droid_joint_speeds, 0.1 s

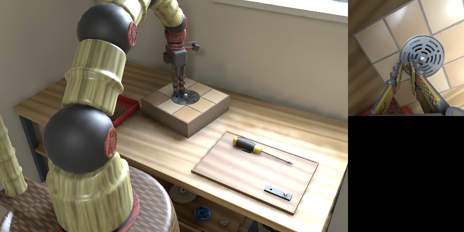R joints -22 54 19 55 0 52 -126, 744 285 91, 0 0 -100, -53 -85 0, 17. Torso joints 323. Base. Camera -290 -450 849, 66 48 -57, 57 -82 -3

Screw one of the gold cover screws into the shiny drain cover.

[-0.01, 0.02, -0.01, -0.02, -0.01, 0.03, -0.03, 0.94, 0.000, 0.000, 0.000, 0.00]
